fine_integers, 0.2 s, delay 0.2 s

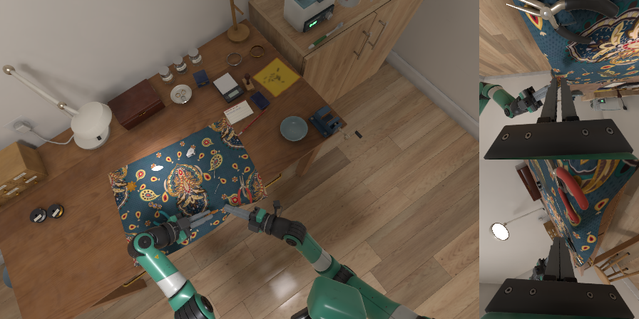R 522 63 794, 75 63 -21, -46 27 -85, 0. L 533 135 807, 6 -74 -67, 100 8 0, 6. Base. Camera 359 4 1697, 32 -7 -95, -47 -88 -10
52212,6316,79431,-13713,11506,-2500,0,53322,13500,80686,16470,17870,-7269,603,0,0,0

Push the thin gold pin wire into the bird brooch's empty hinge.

52289,7582,79804,-13725,11507,-2499,0,53327,13508,80706,16461,17868,-7274,333,0,-7,0
